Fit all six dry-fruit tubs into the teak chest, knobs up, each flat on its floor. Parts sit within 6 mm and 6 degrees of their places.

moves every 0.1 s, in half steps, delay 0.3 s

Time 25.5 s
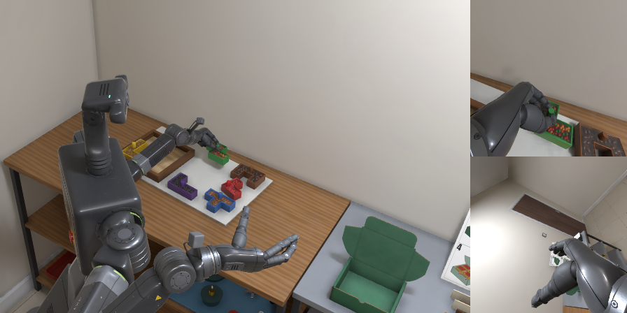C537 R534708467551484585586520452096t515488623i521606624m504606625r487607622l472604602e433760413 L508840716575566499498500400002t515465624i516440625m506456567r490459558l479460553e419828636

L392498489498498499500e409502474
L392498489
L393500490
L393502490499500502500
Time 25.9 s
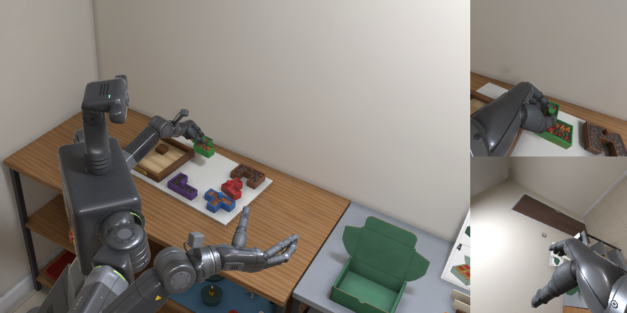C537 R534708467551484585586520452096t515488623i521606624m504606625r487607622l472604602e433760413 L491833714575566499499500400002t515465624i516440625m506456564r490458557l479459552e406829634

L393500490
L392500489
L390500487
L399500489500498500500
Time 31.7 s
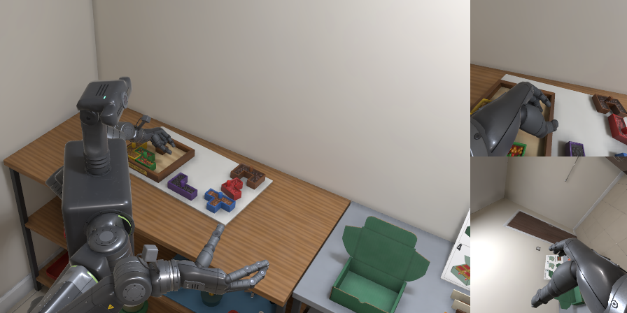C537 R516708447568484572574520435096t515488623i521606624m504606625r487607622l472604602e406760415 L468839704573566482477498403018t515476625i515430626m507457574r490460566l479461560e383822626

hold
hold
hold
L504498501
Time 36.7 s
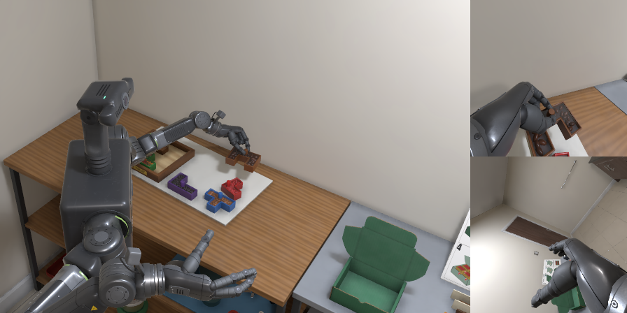C537 R513708445569484570572520433096t515488623i521606624m504606625r487607622l472604602e402760416 L535833700560568457441500419003t514466624i516441625m507455563r490458556l478458551e430813659

L456498504500460500500
L456500504500458500500
L458500505500458500500
L458500505500458500500
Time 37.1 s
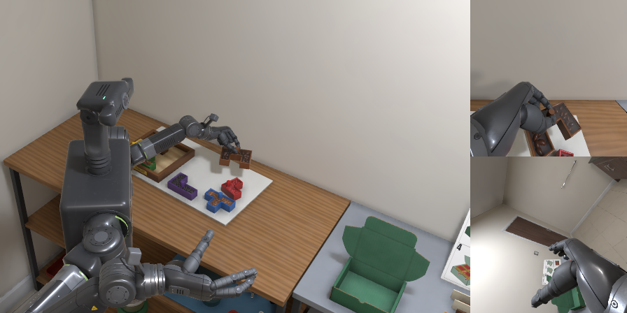C537 R513708445570484570572520433096t515488623i521606624m504606625r487607622l472604602e402760416 L525832702571567478470501405003t514466624i516441625m507455563r490457556l478458551e419821649

L458500505500458500500t503488496l500500499
L459500503498458499500
L460502502498458499500
L461502505500458500500
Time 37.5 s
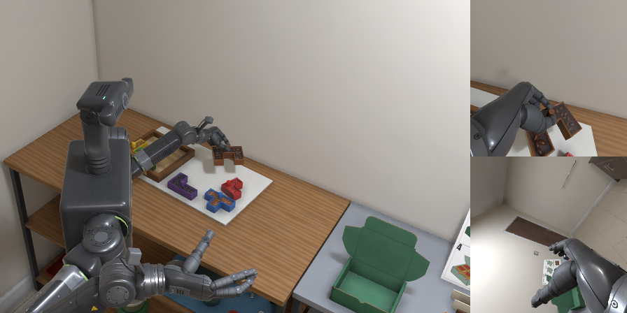C537 R513708445570484570572520433096t515488623i521606624m504606625r487607622l472604602e402760416 L517832704575566497495502400003t514466624i516441625m507455563r490457556l478458551e419828639

L461502505500458500500
L461500505500458500500
L462502503498458499500e531512458
L463502504498458499500e513506480
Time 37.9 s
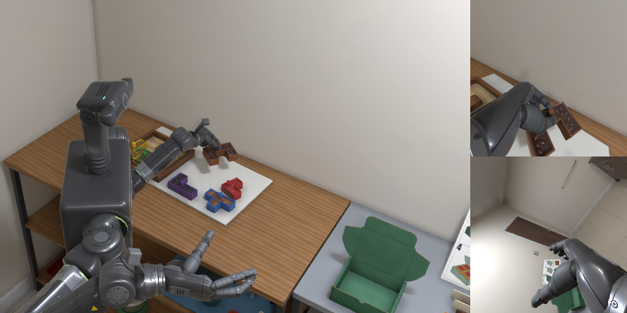C537 R513708445570484570572520433096t515488623i521606624m504606625r487607622l472604602e402760416 L507832706572565522527502404003t514466624i516441625m507455563r490457556l478458551e425835624

L463502504498458499500e499500502
L462500506500458500500e503500502
L462500506500458500500e511500499
L464500507498458499500e512498504
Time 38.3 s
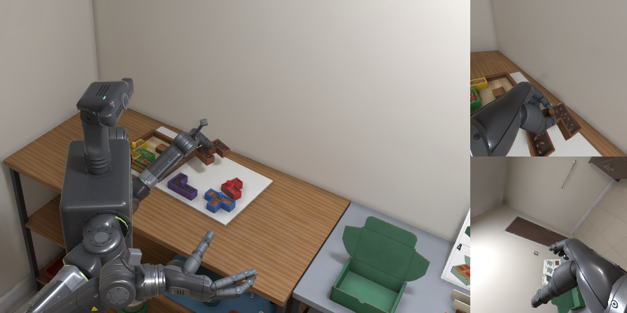C537 R513708445569484570572520433096t515488623i521606624m504606625r487607622l472604602e402760416 L499832707566565539550501414003t515466624i516441625m507455563r490457556l478458551e428836619

L464500507498458499500t504488497i502511497e516498505
L461500507498458499500
L462502506498458499500e530500498
L461500507498458499500e525496507
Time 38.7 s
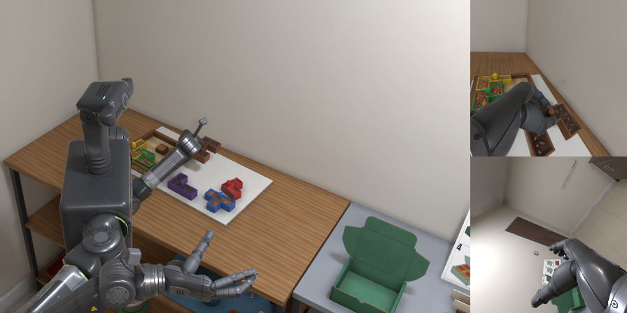C537 R513708445569484570572520433096t515488623i521606624m504606625r487607622l472604602e402760416 L491832709552564556573500432003t515466624i516441625m507455563r490457556l478458551e429836619

L463498509500458500500
L463498509500458500500
L463500509498458499500
L463500509498460499500
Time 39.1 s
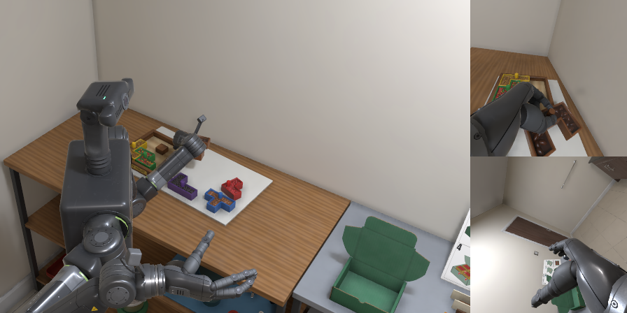C537 R513708445569484570572520433096t515488623i521606624m504606625r487607622l472604602e402760416 L481832711532564570591499459003t516466624i516440626m507455563r490457556l478458550e435836620

L461500510498458499500
L463498512500458497500
L463498512500458497500e547486509
L464498510498458499500e548484507
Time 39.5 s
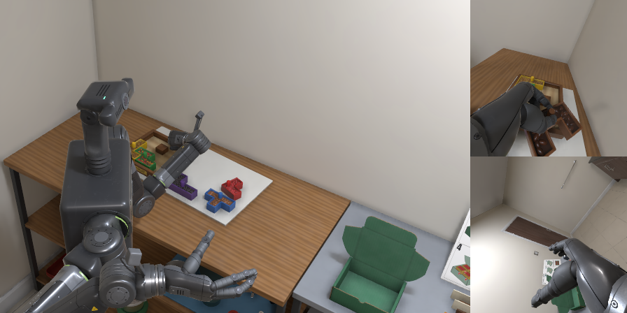C537 R513708445569484570572520433096t515488623i521606624m504606625r487607622l472604602e402760416 L473833713515564575598498482003t516466624i516440626m507455563r490457556l478458550e441835621

L463500509498458499500e551480510
L463498512500458500500e553478511
L461498510500458500500e553474514
L463498512500458497500e556468516
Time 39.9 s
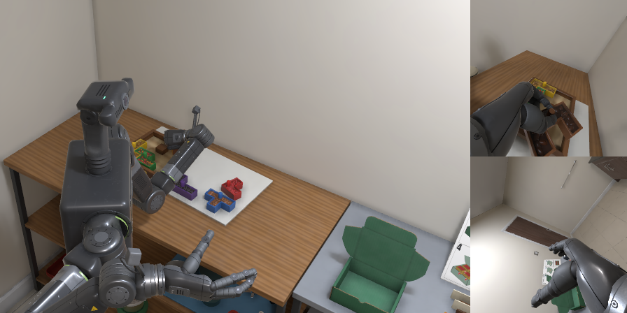C537 R513708445569484570572520433096t515488623i521606624m504606625r487607622l472604602e402760416 L464832715493565576599497512003t516466624i516440626m507455563r490457556l478458550e450832623

L462496513500458497500e559462519
L463498512500460497500e560458524
L466498511498462499500e549458528
L469500511498466499500e536458531
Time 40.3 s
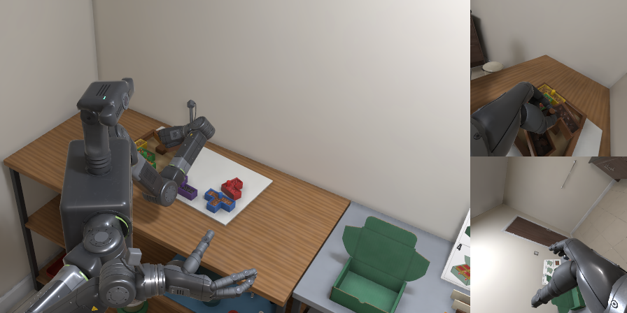C537 R513708445569484570572520433096t515488623i521606624m504606625r487607622l472604602e402760416 L454832717470565570590495543003t516466624i516440626m507455563r490457556l478458550e464825626

L478512508500474500500e528468522
L489524504500486500500e521480509
L497530500500494500500e511492499
L500526500
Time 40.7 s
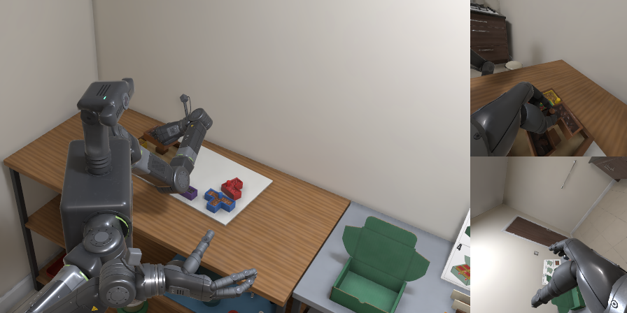C537 R513708445569484570572520433096t515488623i521606624m504606625r487607622l472604602e402760416 L447833719455566561578495563003t516466624i516440626m507455563r490457556l478458550e472817632

L503516500
hold
hold
hold
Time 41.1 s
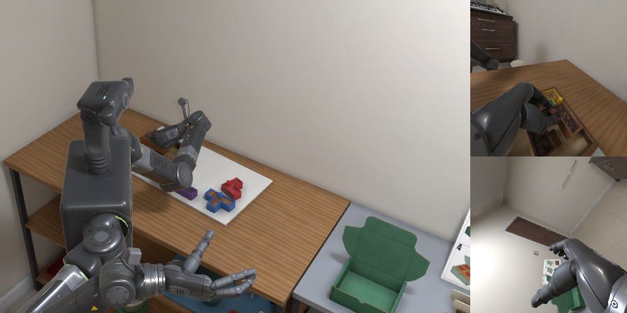C537 R513708445569484570572520433096t515488623i521606624m504606625r487607622l472604602e402760416 L446839719454566559576495565003t516466624i516440626m507455563r490457556l478458550e473816632

L503500500
L506504502496498502500
L508508503495496503500
L505508504
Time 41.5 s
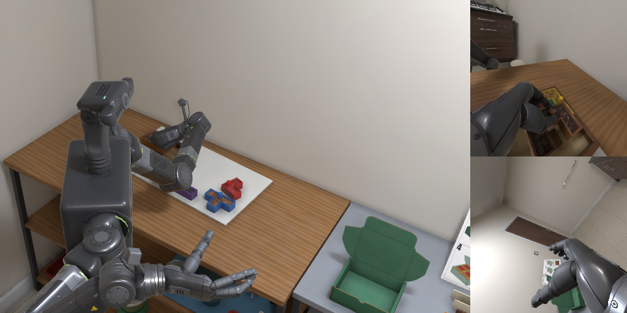C537 R513708445569484570572520433096t515488623i521606624m504606625r487607622l472604602e402760416 L446839719454566559576495565003t516466624i516440626m507455563r490457556l478458550e473816632

L503510502
L503510500
L501510498
L500508497
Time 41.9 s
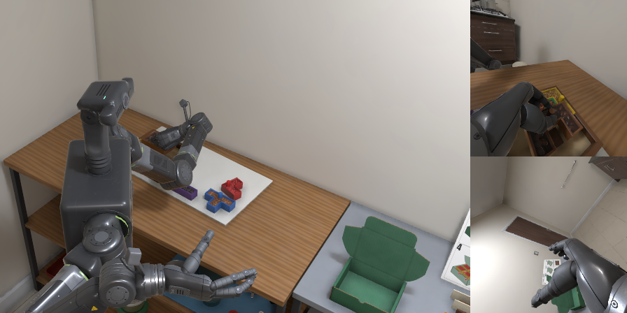C537 R513708445569484570572520433096t515488623i521606624m504606625r487607622l472604602e402760416 L447841719452567557575497566003t516466624i516440626m507455563r490457556l478458550e473815634

L497508498
L498508499
L497510500
L500510500
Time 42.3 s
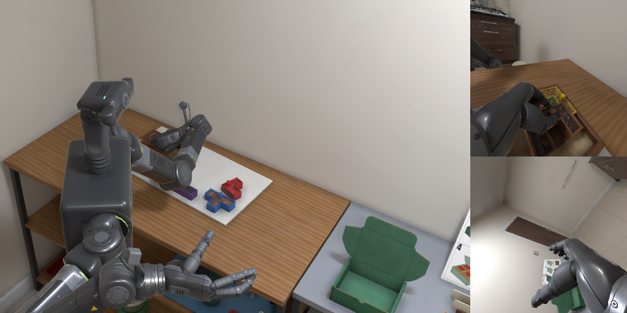C537 R513708445569484570572520433096t515488623i521606624m504606625r487607622l472604602e402760416 L446843719452567557575497566003t516466624i516440626m507455563r490457556l478458550e472816633

L500510500
L504510501
L504510501500500503500
L507510501502500504500
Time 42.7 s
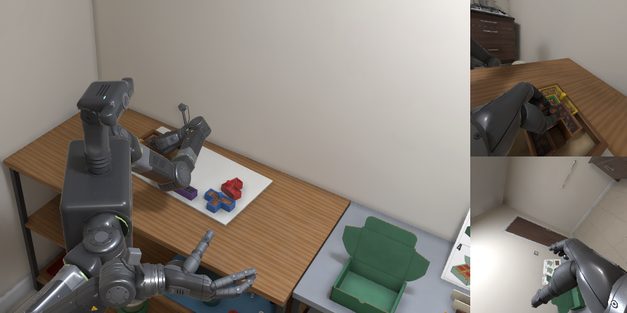C537 R513708445569484570572520433096t515488623i521606624m504606625r487607622l472604602e402760416 L446845719452567557575497566003t516466624i516440626m507455563r490457556l478458550e471816633

L506510499502500504500
L506510499
L504508501500500503500
L504508501
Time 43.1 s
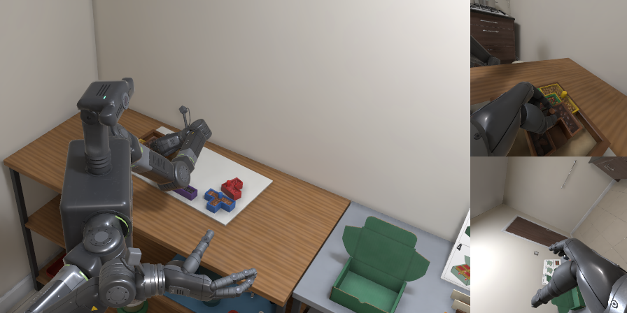C537 R513708445569484570572520433096t515488623i521606624m504606625r487607622l472604602e402760416 L447848719451565558575498566003t516466624i516440626m507455563r490457556l478458550e471816634

L504508501
L503506500
hold
hold
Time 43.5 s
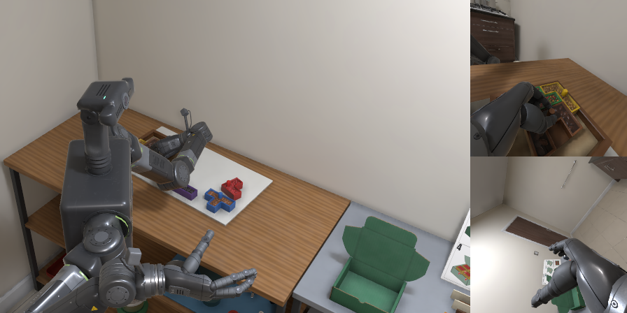C537 R513708445569484570572520433096t515488623i521606624m504606625r487607622l472604602e402760416 L447850719450564558575499566003t516466624i516440626m507455563r490457556l478458550e471816634

hold
Lt501494498i500506498
L502496501t499500500i500501500
Lt500501500i500499500
Lt500502500i500498500
L503496500t501502500i500498500
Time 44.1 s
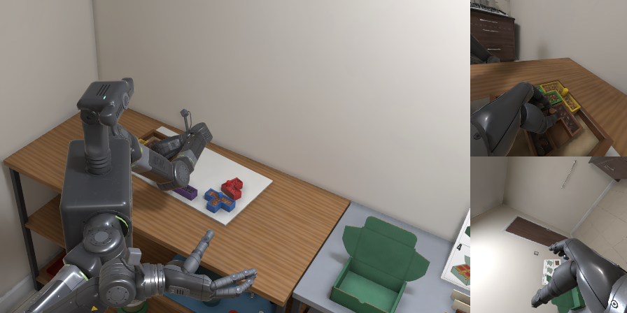C537 R513708445569484570572520433096t515488623i521606624m504606625r487607622l472604602e402760416 L447850719450565558575499566003t516466624i516440626m507455563r490457556l478458550e470817634

L503494500t501503500i500497500
L503478500t500507500i499492500m500502503r500502504l500501503
L504460498t499507500i499492499m500503505
L509444492500504500500i499495499m499501509r500502507l501502506
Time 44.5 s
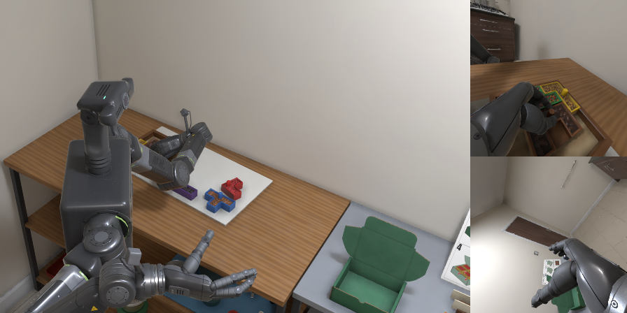C537 R513708445569484570572520433096t515488623i521606624m504606625r487607622l472604602e402760416 L447850719450564558575499566007t515468625i516438626m507455563r490457556l478458550e470816634

L516440482499512502500r500500504l501501503
L530458468499524502500m500499505r500500504
L543480452499534504500l500500502
L550498443499540504500m500499502r500500502
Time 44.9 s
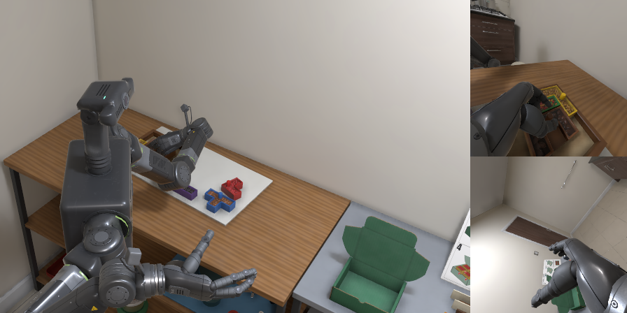C537 R513708445569484570572520433096t515488623i521606624m504606625r487607622l472604602e402760416 L447843719451565558576499566016t515475625i515430625m507458568r490459560l478460554e472816633

L553500440498542506500r500500502
L553500442496542505500l500500502
L553500442498542503500r500501501e466534420
L552500444496540502500r500501501l501500501e445538437
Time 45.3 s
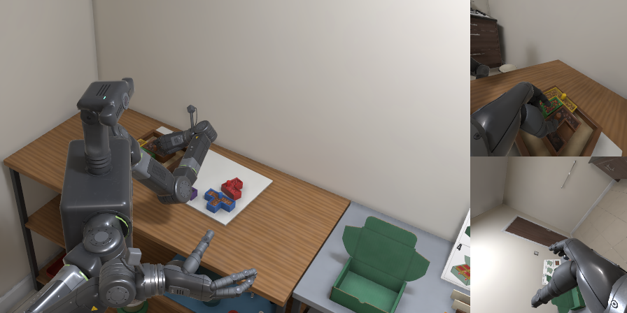C537 R513708445570484570572520433096t515488623i521606624m504606625r487607622l472604602e402760416 L455837710463564567587500548018t515476625i515430625m507457573r490459564l478461557e473822618

L552502444495542503500l501500501e432540451
L553500445495542503500e429534464
L553502445496542502500e427530473
L552500447496542502500e428526484
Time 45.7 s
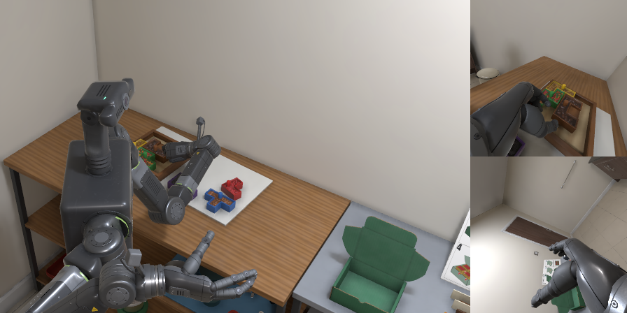C537 R513708445570484570572520433096t515488623i521606624m504606625r487607622l472604602e402760416 L466837699482565574598503521018t515476625i515430625m506456574r490460566l478461559e467829602

L552502447496542502500e428522494
L551500448493542502500e431518507
L552500447493542502500e435514518
L551500448493542502500e442512525
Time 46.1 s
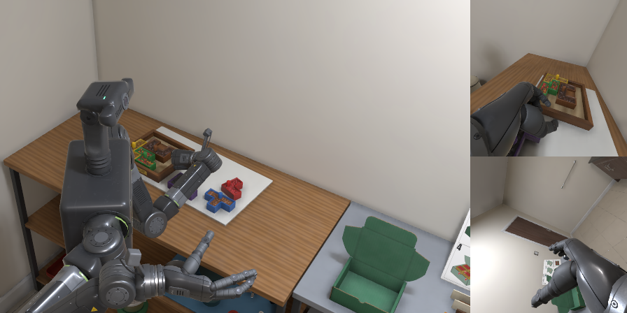C537 R513708444569484570572520433096t515488623i521606624m504606625r487607622l472604602e402760416 L477837687503567574600505492018t515476625i515430625m506456574r490460566l479461560e452835596

L554500448494542501500e452508518
L552500450494542501500e466504501
L554500448493542499500e477502490
L554500448492544501500
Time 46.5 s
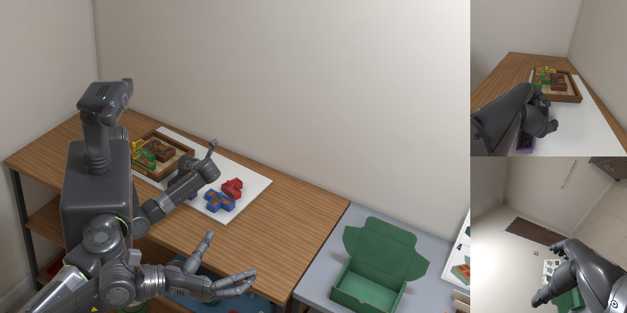C537 R513708445569484570572520433096t515488623i521606624m504606625r487607622l472604602e402760416 L488837675522570567593506463018t515476625i515430625m506456574r490460566l479461560e440838598

L554502451492542501500e478502508
L553516452492542501500e471502523
L549530454493538499500e468502521
L537536466494530501500e473502509
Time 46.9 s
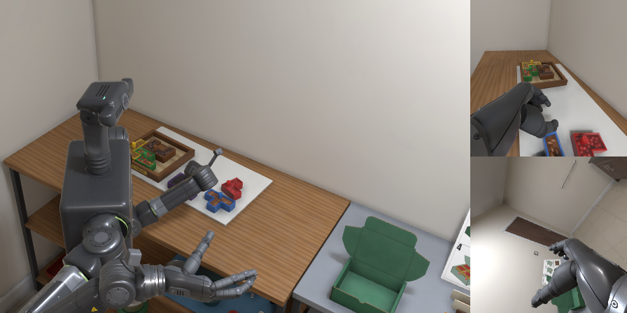C537 R513708444569484570572520433096t515488623i521606624m504606625r487607622l472604602e402760416 L500837663542574553576504435018t515476625i515430625m506456574r490460566l479461560e433839598

L527530478496520499500e479500514
L515520491e486498514
L505508497498504499500
hold
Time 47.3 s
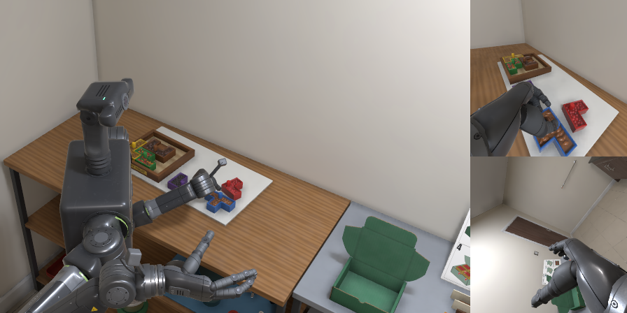C537 R513708445569484570572520433096t515488623i521606624m504606625r487607622l472604602e402760416 L509842654552576540560501420018t515476625i515430625m506456574r490460566l479461560e429839601

hold
L502500504
L507512508499500502500t500494500i500505500e499500517
L514534514e498498542
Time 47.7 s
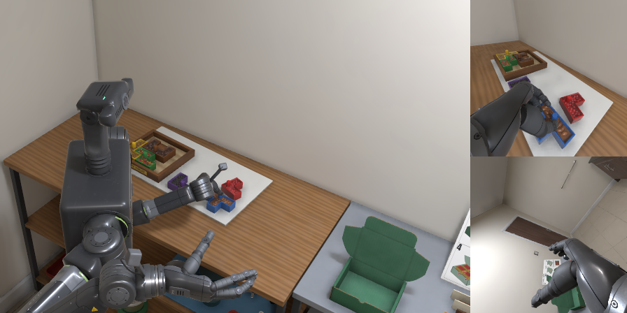C537 R513708445569484570572520433096t515488623i521606624m504606625r487607622l472604602e402760416 L510845652554576537556500417018t515476625i515430625m506456574r490460566l479461560e427839603

L515544517t500494500e495496552
L510538513t500495500i500505500e493494541
L505524507t500495500i500505500e495496522
Lt500499500i500505500
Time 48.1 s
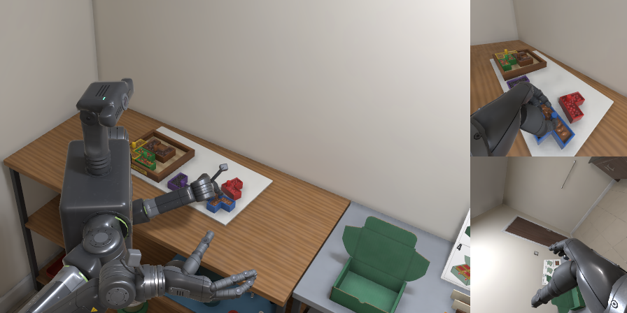C537 R513708444569484570572520433096t515488623i521606624m504606625r487607622l472604602e402760416 L511847653553576536556500417012t515472625i515433625m506456574r490460566l479461560e427839606

Li501505500
hold
Lt500494499i500504499r500500499l500500499
Lt501489497i501507497m500500497r500500497l500500498
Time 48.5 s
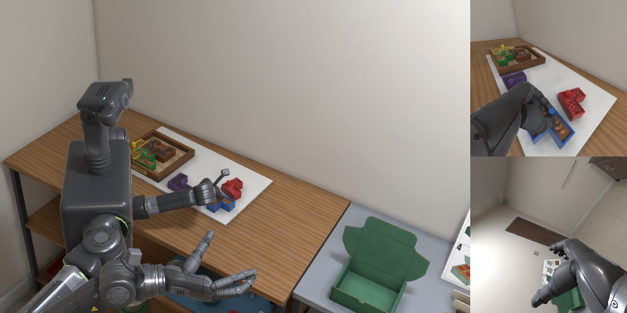C537 R513708445569484570572520433096t515488623i521606624m504606625r487607622l472604602e402760416 L513853655553576536556500417005t515468625i515438626m506456574r490460566l479461560e426838612

Lt501486496i501510496l500500497
Lm500500497r500500497
Li502511496m500500497r500500497l501499497
L502496501m500500497r500500497
